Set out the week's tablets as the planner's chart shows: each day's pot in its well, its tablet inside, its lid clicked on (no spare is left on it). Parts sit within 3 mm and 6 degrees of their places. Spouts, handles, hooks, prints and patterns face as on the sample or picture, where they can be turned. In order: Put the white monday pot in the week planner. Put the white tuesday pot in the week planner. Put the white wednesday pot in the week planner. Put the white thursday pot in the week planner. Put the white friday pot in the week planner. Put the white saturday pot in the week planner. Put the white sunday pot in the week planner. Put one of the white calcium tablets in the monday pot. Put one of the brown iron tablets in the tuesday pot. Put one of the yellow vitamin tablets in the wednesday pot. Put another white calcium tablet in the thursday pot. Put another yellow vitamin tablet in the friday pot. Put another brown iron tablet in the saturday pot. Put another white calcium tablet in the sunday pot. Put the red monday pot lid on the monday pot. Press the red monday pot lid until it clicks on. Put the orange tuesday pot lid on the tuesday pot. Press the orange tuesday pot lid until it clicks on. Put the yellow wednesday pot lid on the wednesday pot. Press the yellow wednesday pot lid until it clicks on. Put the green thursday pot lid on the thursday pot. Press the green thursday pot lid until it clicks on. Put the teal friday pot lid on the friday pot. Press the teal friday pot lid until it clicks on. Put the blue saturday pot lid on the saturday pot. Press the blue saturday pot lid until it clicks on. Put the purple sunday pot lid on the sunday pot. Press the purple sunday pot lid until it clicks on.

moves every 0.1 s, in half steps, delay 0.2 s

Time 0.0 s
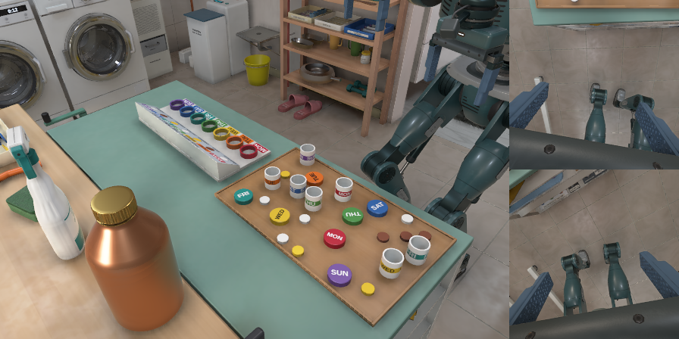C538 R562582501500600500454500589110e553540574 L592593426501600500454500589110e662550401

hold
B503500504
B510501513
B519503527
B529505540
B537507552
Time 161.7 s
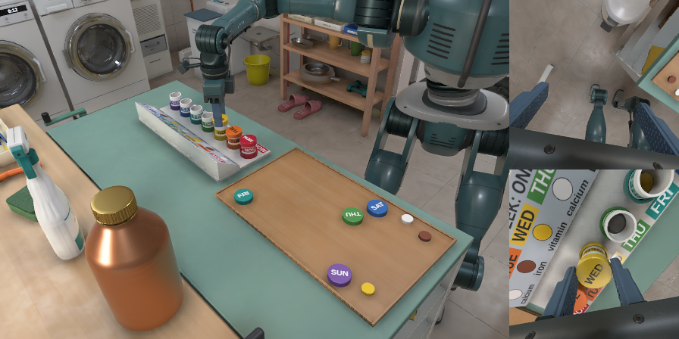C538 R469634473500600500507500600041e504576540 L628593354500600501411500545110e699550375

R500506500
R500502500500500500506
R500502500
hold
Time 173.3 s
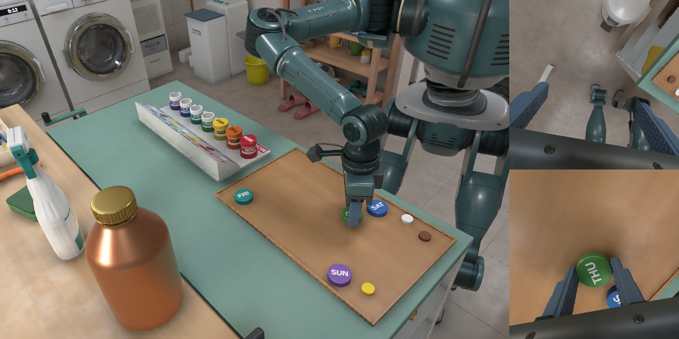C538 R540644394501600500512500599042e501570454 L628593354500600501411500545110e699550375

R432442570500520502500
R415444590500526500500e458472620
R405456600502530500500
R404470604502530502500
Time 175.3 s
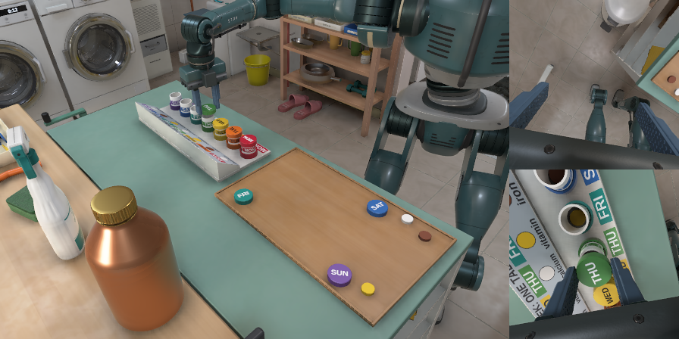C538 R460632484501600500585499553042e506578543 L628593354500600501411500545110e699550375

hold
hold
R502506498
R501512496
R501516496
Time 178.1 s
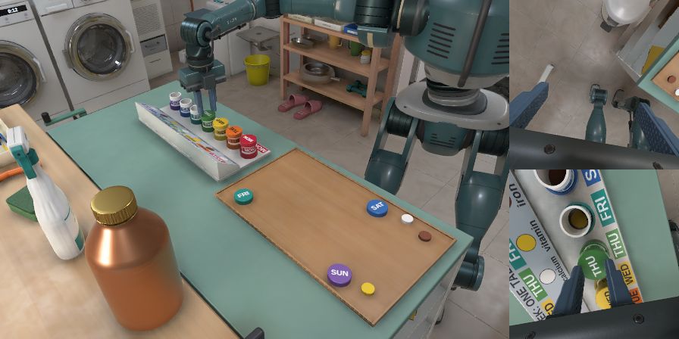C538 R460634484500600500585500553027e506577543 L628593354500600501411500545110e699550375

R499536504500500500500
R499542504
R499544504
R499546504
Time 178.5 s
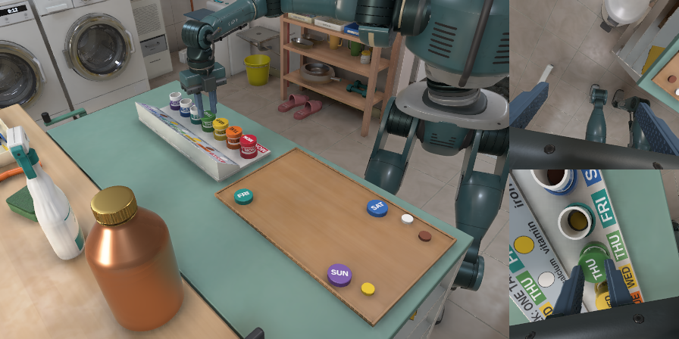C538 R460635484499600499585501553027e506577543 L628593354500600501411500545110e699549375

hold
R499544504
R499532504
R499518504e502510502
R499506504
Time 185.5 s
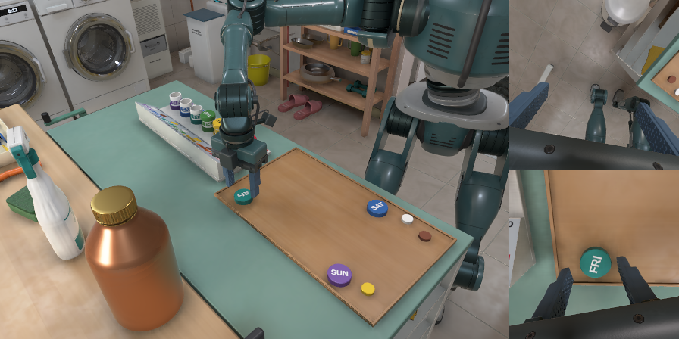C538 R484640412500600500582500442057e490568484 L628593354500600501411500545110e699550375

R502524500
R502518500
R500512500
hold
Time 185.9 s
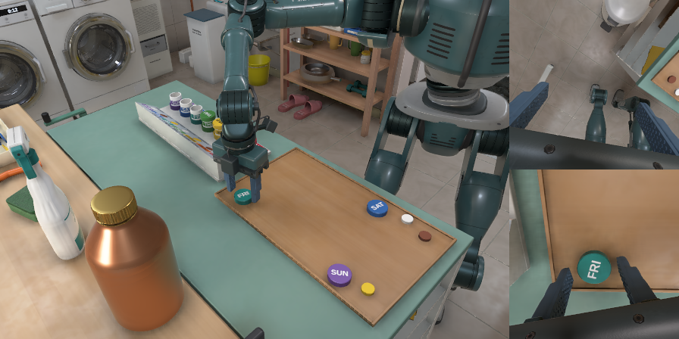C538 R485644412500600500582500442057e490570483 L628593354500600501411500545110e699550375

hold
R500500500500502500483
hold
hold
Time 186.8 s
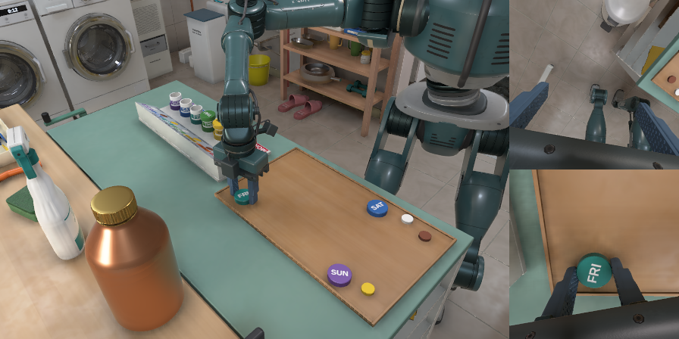C538 R485646412500600500581500442042e490570483 L628593354500600501411500545110e699550375

R497434507498496502500e499472515
R493422516500490502500
R480426543500474500500
R467442572502454500500
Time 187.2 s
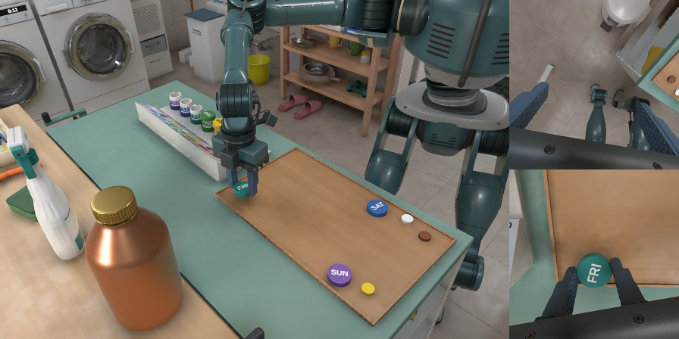C538 R485638413500600500582500443042e490567485 L628593354500600501411500545110e699550375

R455468602502438500500
R448488620502426500500
R443500629502420500500
R444502631502418500500
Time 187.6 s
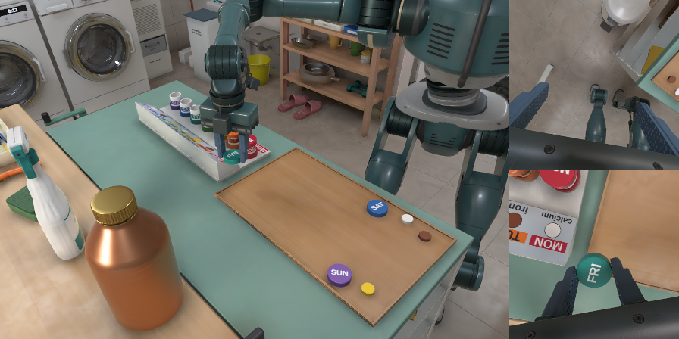C538 R477626430500600500597500476042e490566506 L628593354500600501411500545110e699550375

R444500631502418500500
R446500631502418500500
R446506631502418500500
R445510629502420500500e542528571
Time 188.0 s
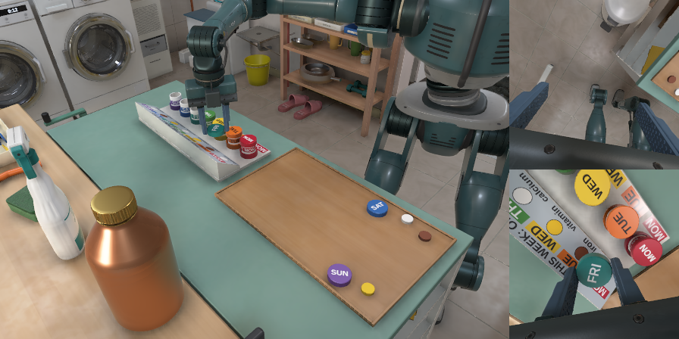C538 R468626454500600500596500527042e495571523 L628593354500600501411500545110e699550375

R447512624502422500500e538524558
R451514615502426500500e536520548
R460516591502442500500e524516530
R473516562502460500500e516506519
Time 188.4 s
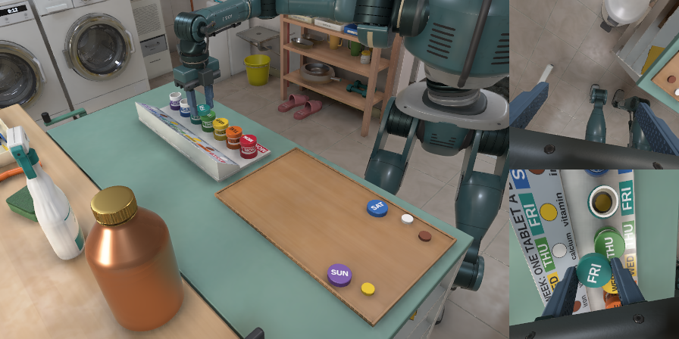C538 R457628480500600499566501575042e503576539 L628593354500600501411500545110e699550375

R486510531502478502500e505502507
R494506513502490502500
hold
R500502498
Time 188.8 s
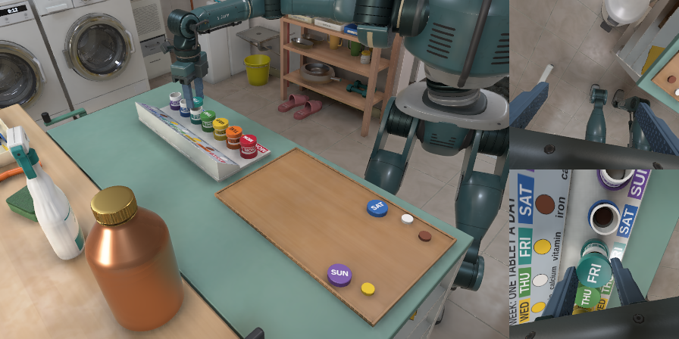C538 R451631495500600500539500592042e507578544 L628593354500600501411500545110e699550375

hold
hold
R502506500
R502514500
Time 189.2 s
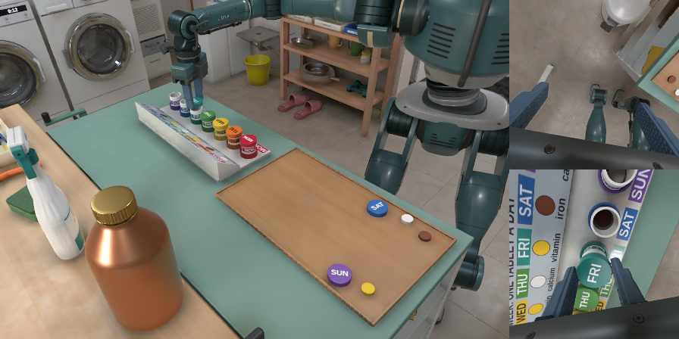C538 R450632495500600500538500593042e507578544 L628593354500600501411500545110e699550375

R500518500
R500516500
R500514500
R500512500
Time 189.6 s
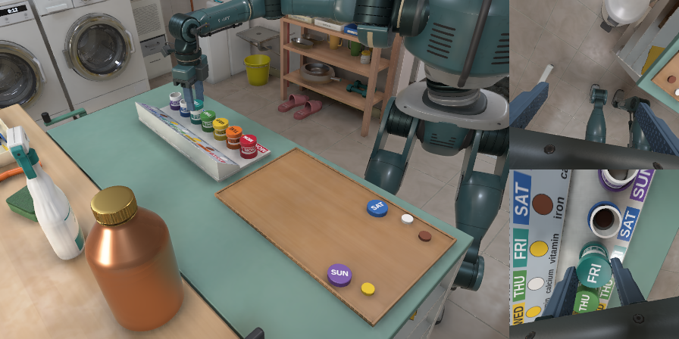C538 R451634495500600500538500593042e507578544 L628593354500600501411500545110e699550375

hold
R500502500500500500505
hold
hold
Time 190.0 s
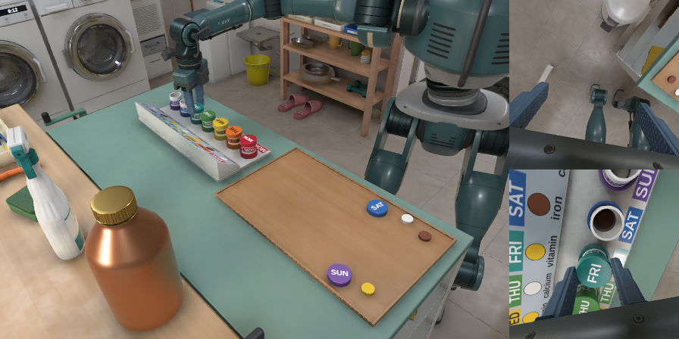C538 R451637495500600500538500593042e507578544 L628593354500600501411500545110e699550375

hold
hold
R500492500
R500486500
R500482500
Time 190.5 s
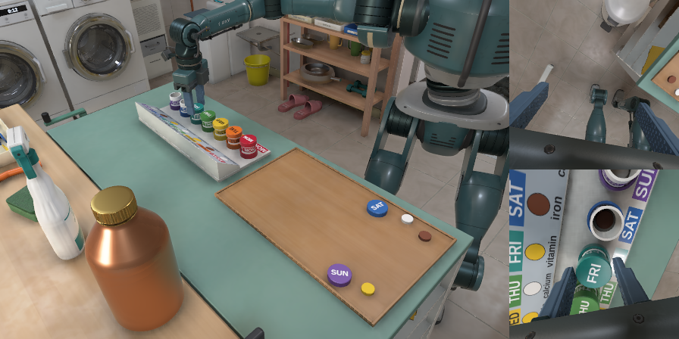C538 R451637495500600500538500593047e507578544 L628593354500600501411500545110e699550375

R500484500500500500480
R500490500
R500494498
hold
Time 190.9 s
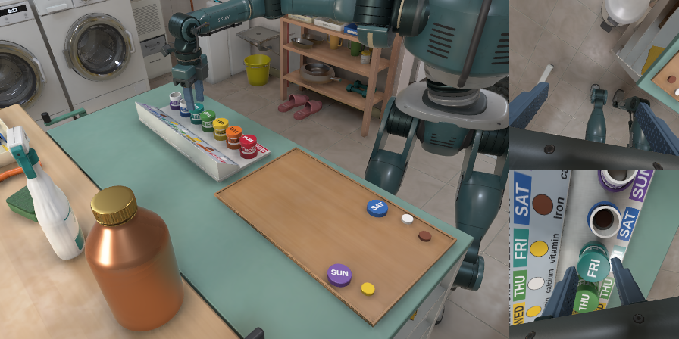C538 R451633495500600500538500593038e507578544 L628593354500600501411500545110e699550375

R500500500
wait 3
R500508500
R500518500
R500524500
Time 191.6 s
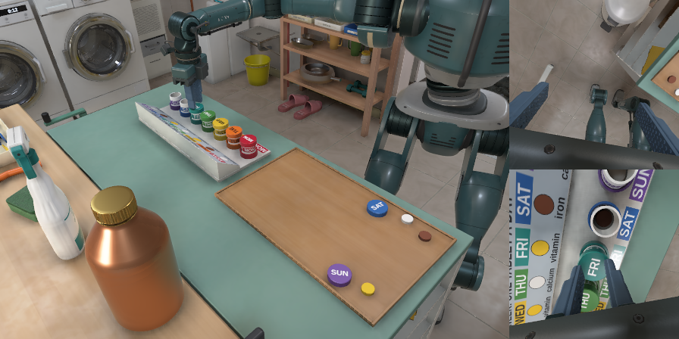C538 R451633495500600500538500593027e507578544 L628593354500600501411500545110e699550375

R500528502500500498500
R498538502
R498546502500500498500
R498546502
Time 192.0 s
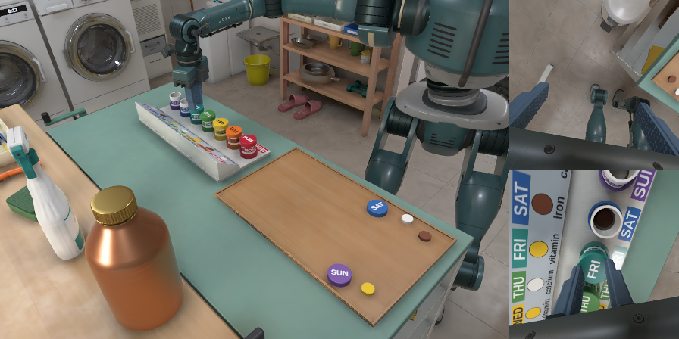C538 R451634495499600500538501593027e507578544 L628593354500600501411500545110e699549375

R498548502
hold
R498546502
R498534502e502510502
R498520502
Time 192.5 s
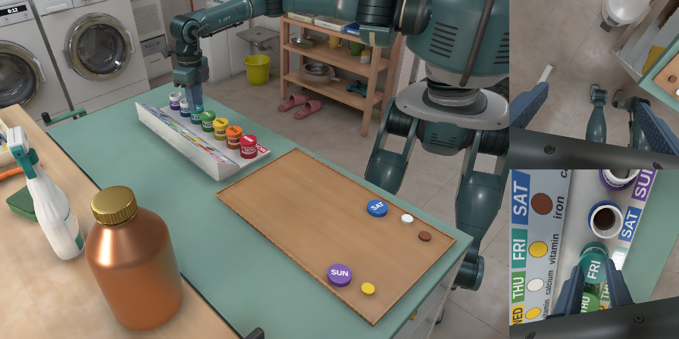C538 R451635495499600500538501593027e507577544 L629594354500600501411499545110e699550375

R498508502
R498496502
R498494502
R500492500500500500521
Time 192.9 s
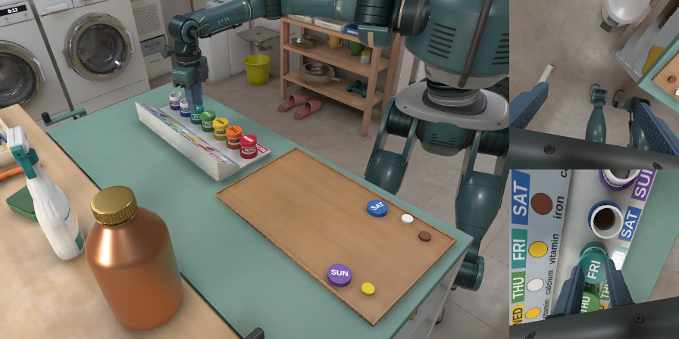C538 R451635495500600500538500593027e507578544 L628593354500600501411500545110e699550375

hold
hold
hold
R500502500
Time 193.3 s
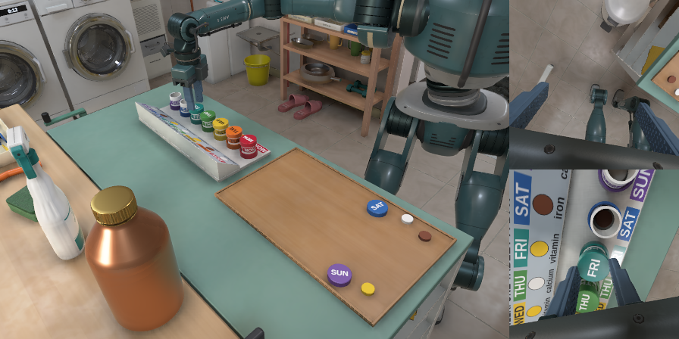C538 R450633495500600500538500593041e507578544 L628593354500600501411500545110e699550375

R500512500
R500522500
R500520500
R500510500
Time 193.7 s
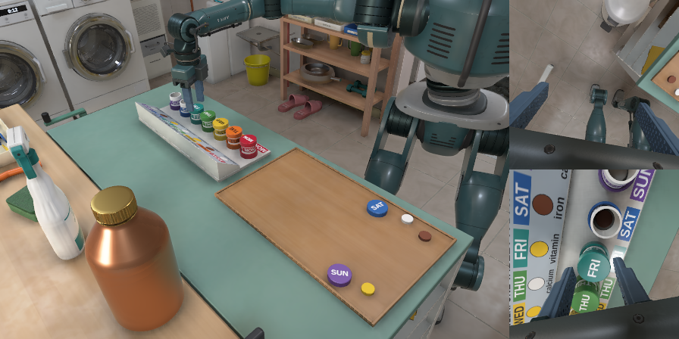C538 R450634495500600500538500593048e507578544 L628593354500600501411500545110e699550375

hold
hold
R500500500500500500492
hold
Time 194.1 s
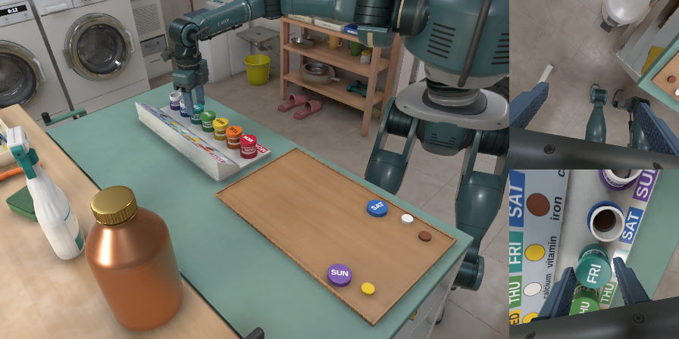C538 R450637495500600500538500593048e507578544 L628593354500600501411500545110e699550375

hold
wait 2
R500496500
R500492500
R500490500
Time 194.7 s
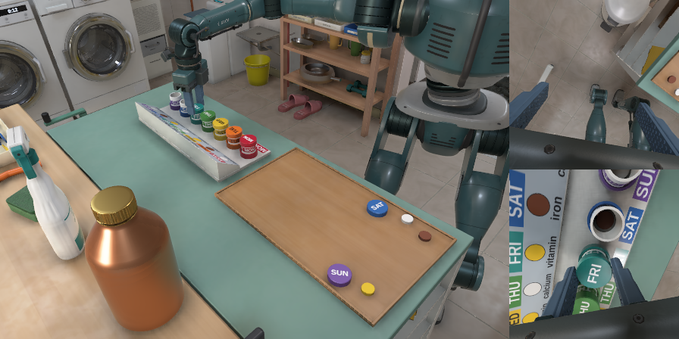C538 R450637495500600500538500593042e507578544 L628593354500600501411500545110e699550375

R500490500
hold
hold
hold
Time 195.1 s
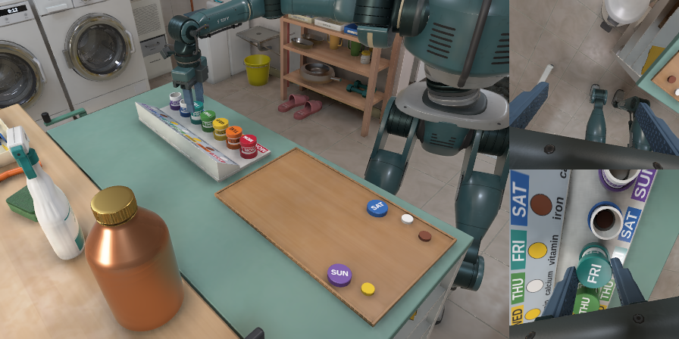C538 R450635495500600500538500593042e507578544 L628593354500600501411500545110e699550375

hold
R500504502
R500510502
R500512500
R500510500500500500505
hold
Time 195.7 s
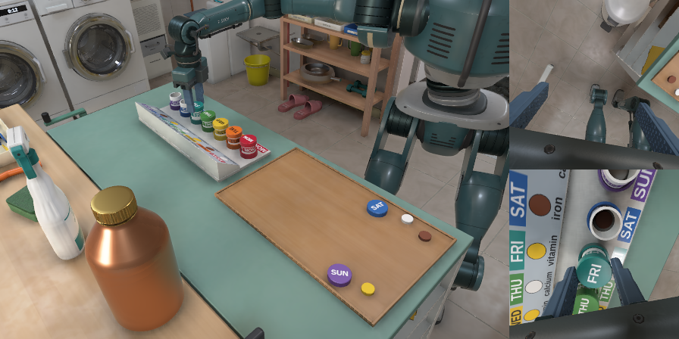C538 R451636496500600500538500593042e507578544 L628593354500600501411500545110e699550375

hold
hold
R500498500
R502486498
R505474495500502500500
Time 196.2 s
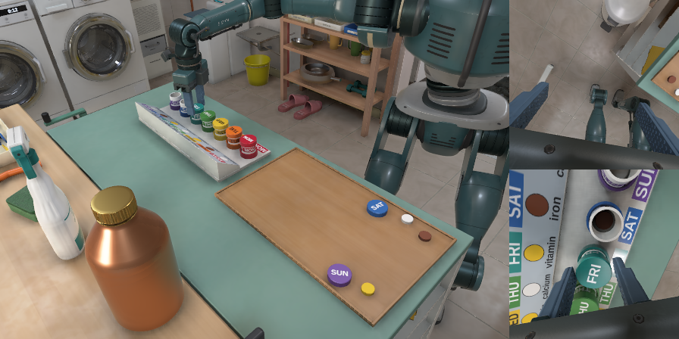C538 R451637495500600500538500593047e507578544 L628593354500600501411500545110e699550375

R517468484500510502500
R535468469500518502509e502510502
R559478446498528500500
R579492426498538500500
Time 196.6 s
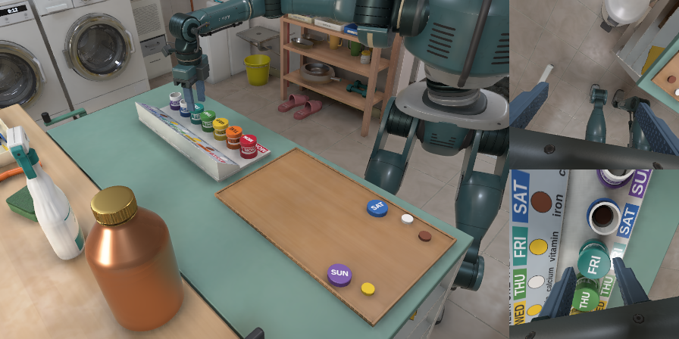C538 R453632493500600500542500591049e508578544 L628593354500600501411500545110e699550375

R595500412500546500500
R602500405500550500500
R604500405498552500500e472490463
R606502404498552498500e467488453
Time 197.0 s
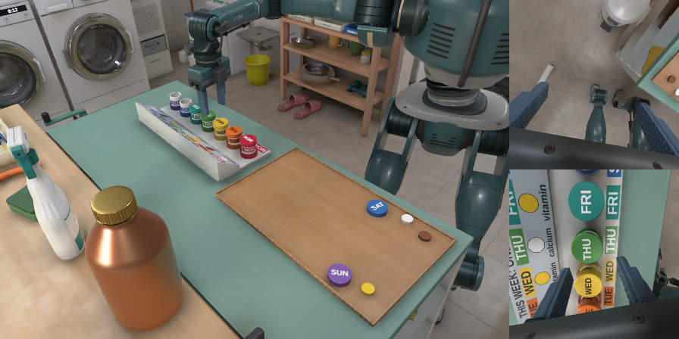C538 R468630480499600500562500578056e507578543 L628593354500600501411500545110e699550375

R603502403498550498500
R605500400498550498500
R605500402498552498500
R605500402498552498500
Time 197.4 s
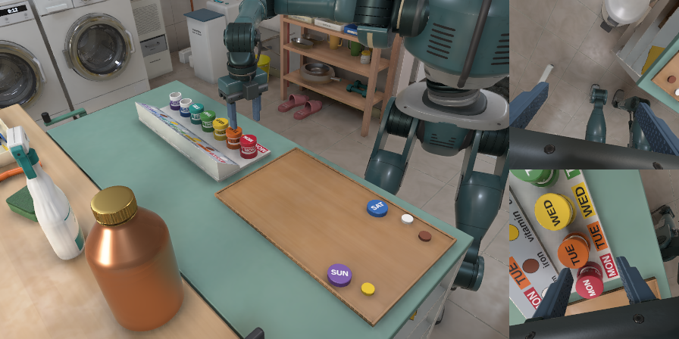C538 R492629457500600500589500546056e497573529 L628593354500600501411500545110e699550375

R607500402498552498500e466460376
R607500402498550498500e476460364
R607502402498552498500e490466353
R608510404498552498500e505474348
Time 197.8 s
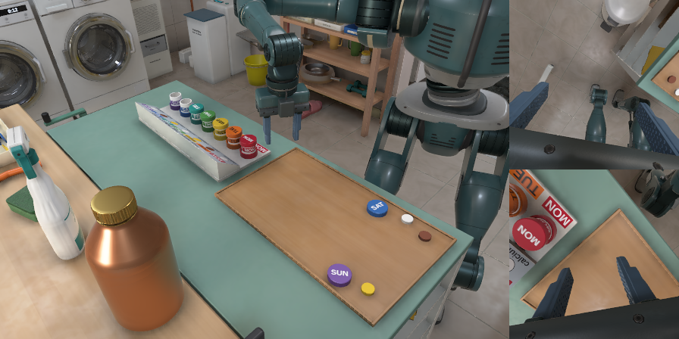C538 R511629440500600501599500515056e491568511 L628593354500600501411500545110e699550375

R606516404498552498500e520482350
R606522404498550498500e536490350
R602528407498548498500
R596530414500546498500
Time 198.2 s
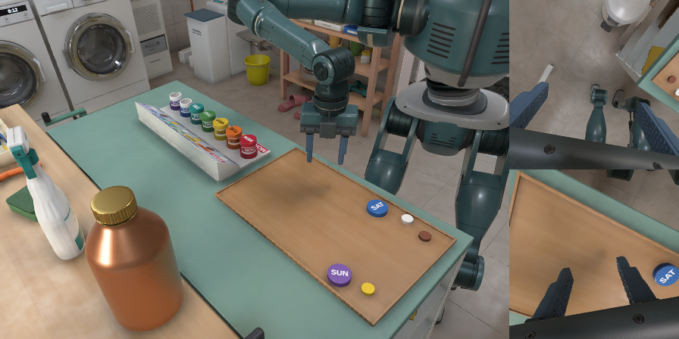C538 R533631420499600500598501478056e491561479 L628593354500600501411500545110e699549375

R575530433500536498500
R550528454498524498500
R524520475498514498500
R508514488
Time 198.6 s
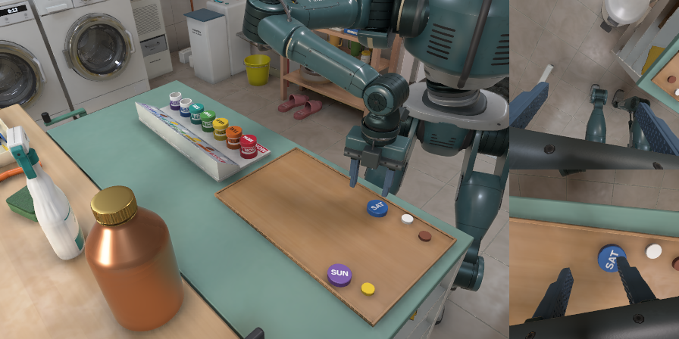C538 R552637403499600501586501449056e502563453 L628593354500600501411500545110e699550375

hold
hold
hold
R500508500
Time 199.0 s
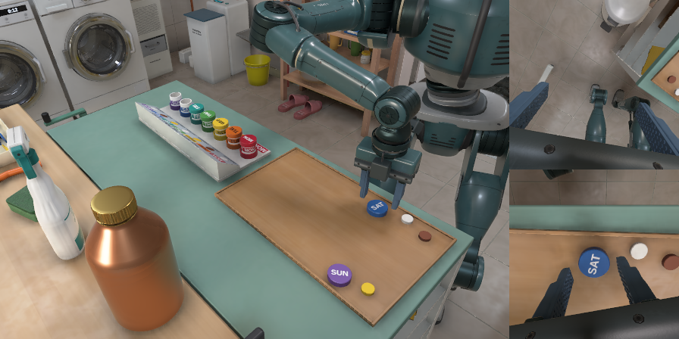C538 R555640399500600500583500444056e504565449 L628593354500600501411500545110e699550375

R500518500
R500524500500498500500
R500524500
R500520500
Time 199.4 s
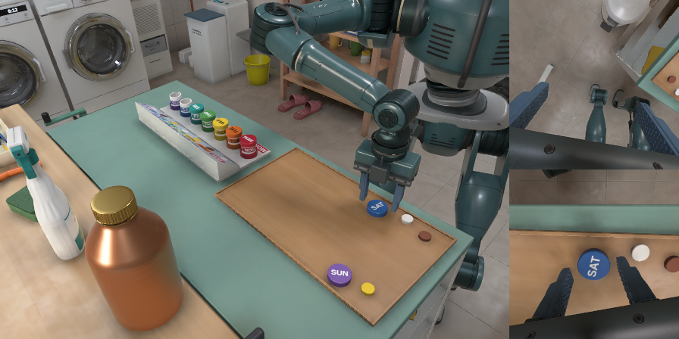C538 R555642399500600500583500444056e504566449 L628593354500600501411500545110e699550375

R500512500
hold
hold
R500500500500500500484
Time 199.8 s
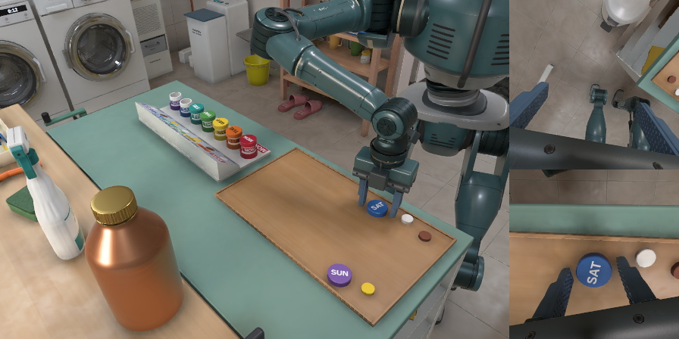C538 R555646399500600500583500445056e504568449 L628593354500600501411500545110e699550375

hold
hold
hold
hold
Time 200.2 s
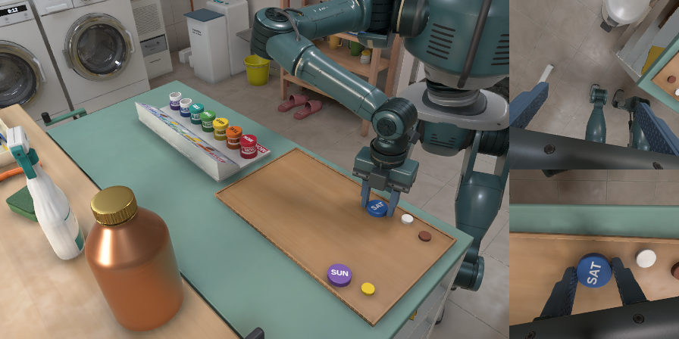C538 R555646399500600500583500445042e504568449 L628593354500600501411500545110e699550375

hold
R498490500
R494476503500498500500
R482458514500492500500
R467446531500486500500
R439442554500474500500e458462579
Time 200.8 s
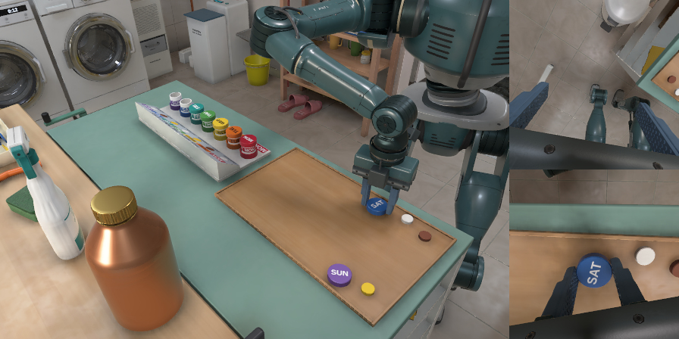C538 R554644400500600500584500445042e504567450 L628593354500600501411500545110e699550375

R416444573500464502500e449472607
R403456588500458502500e450486632
R396472593500456502500
R394486596500454502500
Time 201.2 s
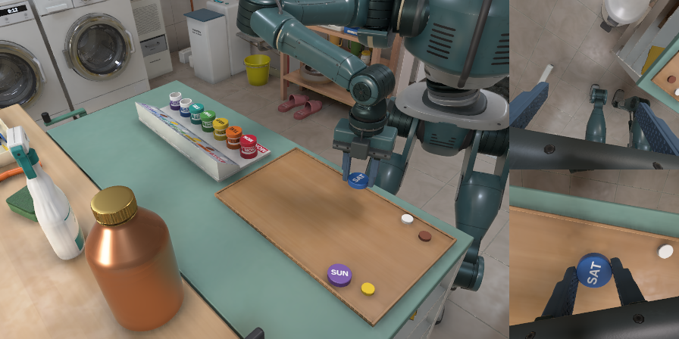C538 R543632410500600500592500461042e496561465 L628593354500600501411500545110e699550375

R392496596502454502500
R393502598502454502500
R393502598502454502500
R393502598502454502500
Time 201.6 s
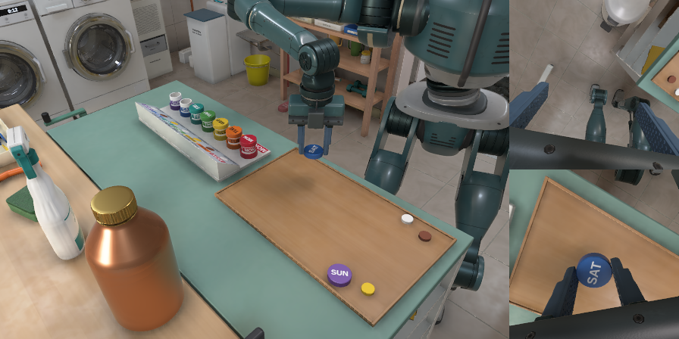C538 R522628430500600499600500493042e490564497 L628593354500600501411500545110e699550375

R393500598502454502500
R393502600502454502500
R393500600502454502500e547534585
R393500600502456502500e543532567
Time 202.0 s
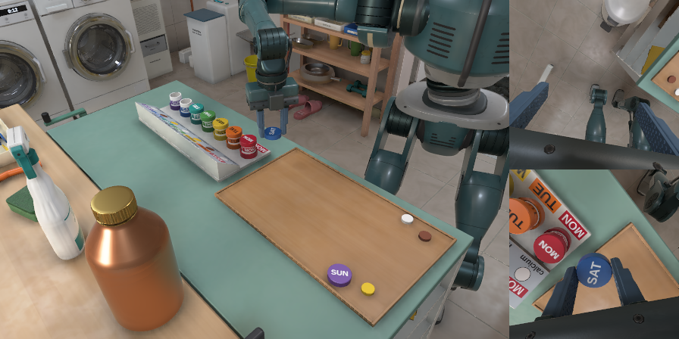C538 R498628453500600499595500530042e498573531 L628593354500600501411500545110e699550375

R395500598502454502500e539528554
R395502598502454502500e532518541
R395502598502454502500e524512528
R395502598502454502500e513504516
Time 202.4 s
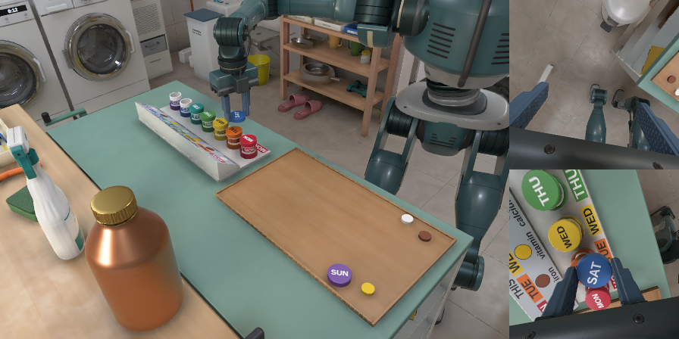C538 R479629471500600499583500556042e505578541 L628593354500600501411500545110e699550375

R397506597502454500500e503500504
R400508593502456500500e497500496
R408510583502460502500
R429510565502468502500
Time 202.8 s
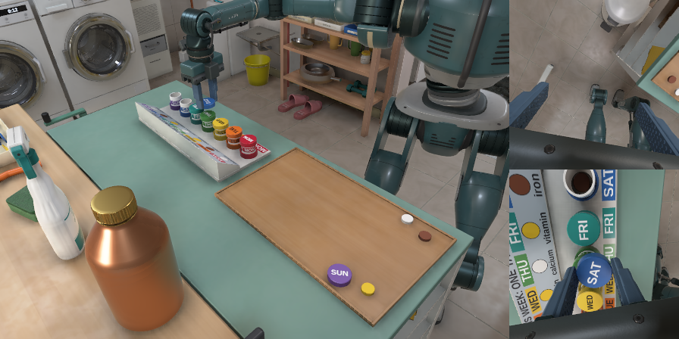C538 R457630491501600499560500580042e508579545 L628593354500600501411500545110e699550375

R451508542502478502500
R474506521
R489506506500496502500
hold
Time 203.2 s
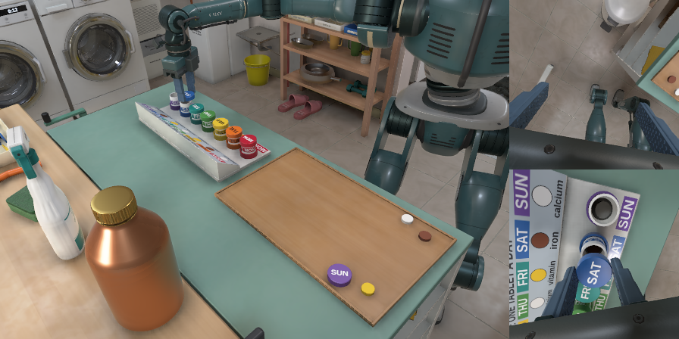C538 R442632505501600499539500592042e507578543 L628593354500600501411500545110e699550375

hold
R500500500
hold
hold
R500506500
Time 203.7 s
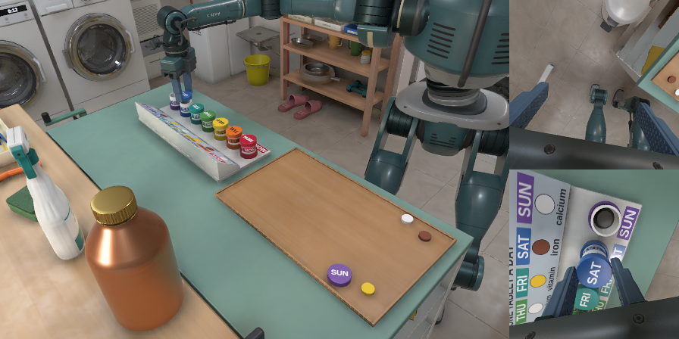C538 R441632506500600499538501593042e506578543 L628593354500600501411500545110e699550375

R500512500
R500516500
R500514500
R500514500
R500512500
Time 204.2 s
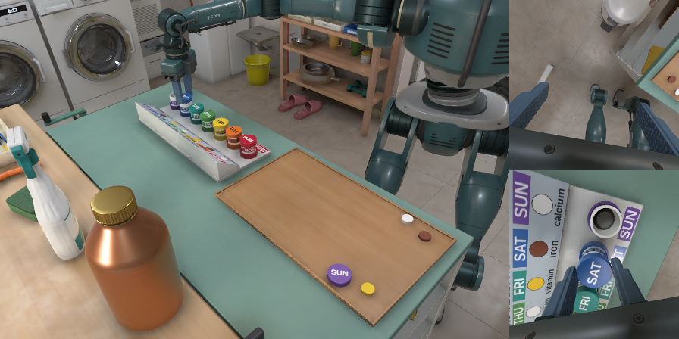C538 R441634506500600499538501593042e506578543 L628593354500600501411500545110e699550375

hold
R500502498502500500505
hold
R500500500
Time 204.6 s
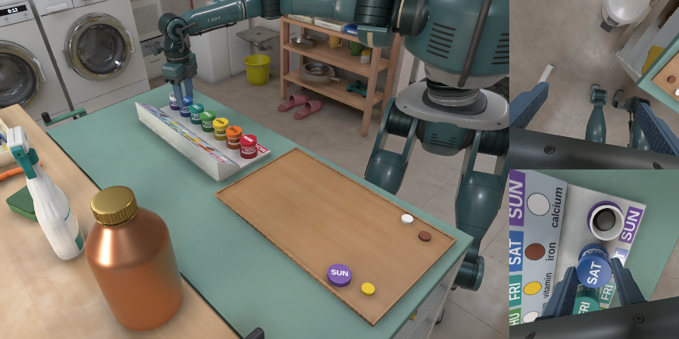C538 R441637506500600499538501593042e506578543 L628593354500600501411500545110e699550375

R500492502
R500484502
R500482500
R500484500
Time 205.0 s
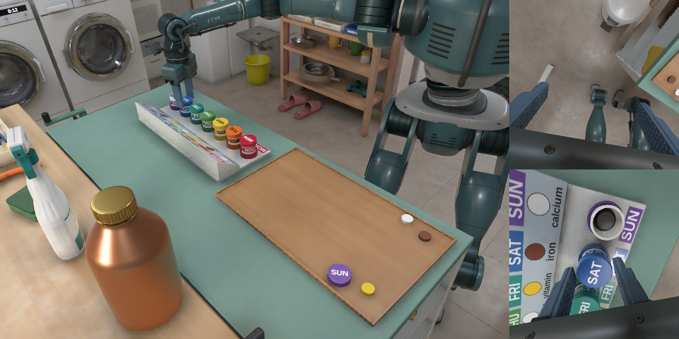C538 R441636506500600500538500593047e506578543 L628593354500600501411500545110e699550375

hold
hold
hold
R500500498500500500480
